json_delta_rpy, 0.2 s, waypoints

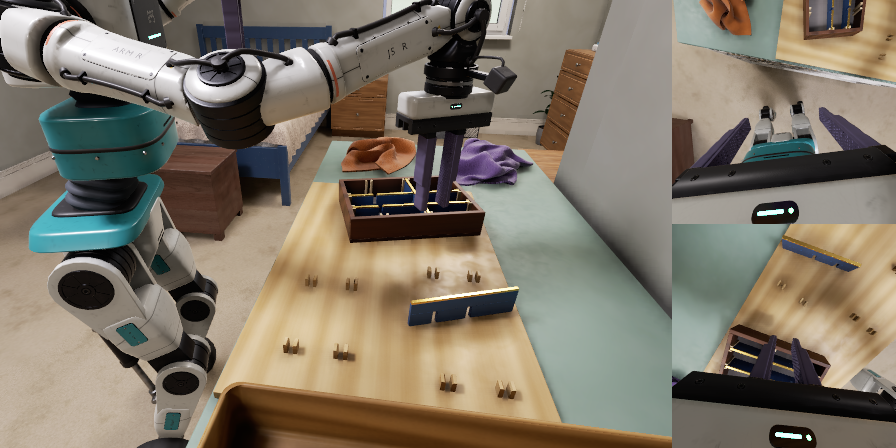R 592 -345 102, 0 0 -100, -99 -16 0, 28. L 301 -50 271, 0 0 -100, 0 -100 0, 128. Base. Camera 342 -848 373, 16 85 -50, 98 -18 0

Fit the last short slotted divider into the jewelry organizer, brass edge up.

{"right": {"position": {"x": -9.1, "y": -50.6, "z": 0.0}, "rotation": {"roll": 0.0, "pitch": 0.0, "yaw": 9.5}}, "left": {"position": {"x": 0.1, "y": 0.3, "z": 0.0}}, "base": {"forward": 0.1, "left": -0.1, "turn_left": 0.0}}
